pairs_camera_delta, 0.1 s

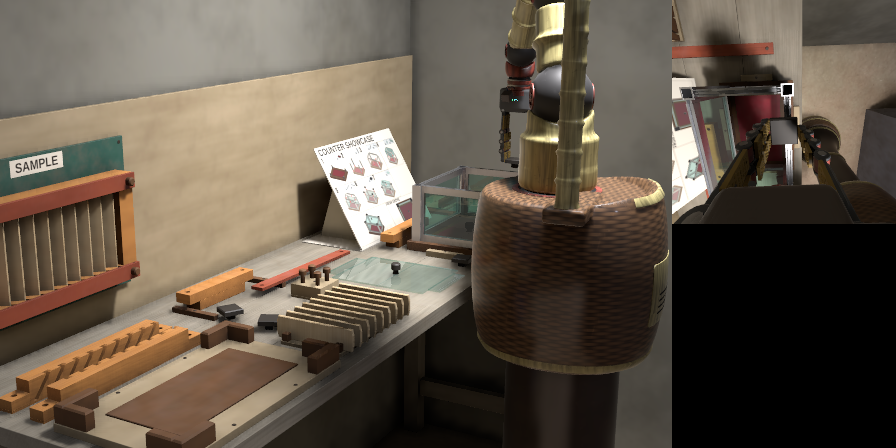R 489 -189 2619, -1 97 24, 86 12 -49, 43. Base. Camera 1556, -1 -97 -25

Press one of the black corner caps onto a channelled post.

position x=+29 y=+0 z=+37 rotation rx=+0.5 ry=+0.1 rz=-0.3 grip=-9 | base forward=+0 left=+0 turn_left=+0.0
